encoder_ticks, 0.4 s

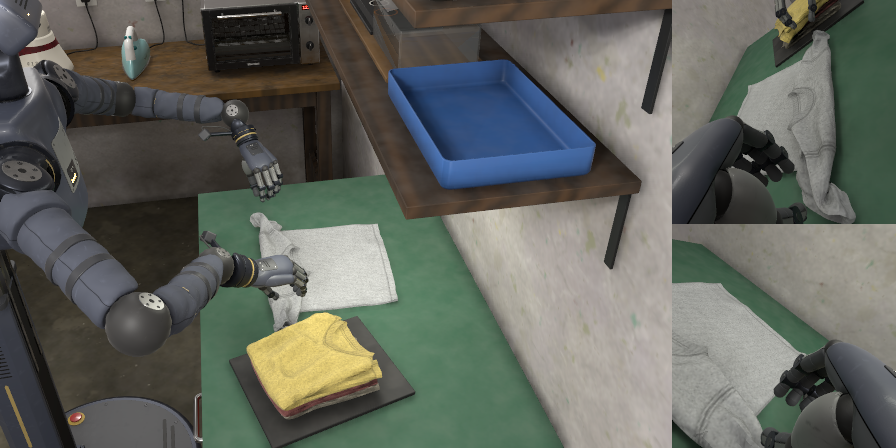R joints 64 54 -100 117 2 -43 92, 514 -132 889, 23 24 -94, 93 24 29, 30, tips 15 24 125, 21 69 125, 4 69 125, -12 69 122, -28 72 109. L joints 33 58 -43 89 104 -57 -62, 514 271 888, 6 -16 -98, -36 92 -17, 29, tips 15 -25 125, 21 -69 125, 4 -69 125, -13 -69 122, -28 -72 109. Torso joints 748. Base. Camera 387 -1309 1856, 17 81 -56, 98 -22 -2
2774,2664,914,3378,2075,1562,3095,30,15,24,125,21,69,125,4,69,125,-12,69,122,-28,72,109,2420,2705,1564,3066,3228,1402,1343,29,15,-25,125,21,-69,125,4,-69,125,-13,-69,122,-28,-72,109,748,0,0,2048

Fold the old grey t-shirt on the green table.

2785,2614,919,3368,2117,1509,3082,30,15,24,124,21,69,125,4,69,125,-12,69,122,-28,72,109,2391,2728,1549,3155,3115,1542,1573,30,15,-25,125,21,-70,125,4,-69,125,-13,-69,122,-28,-72,109,748,0,0,2048
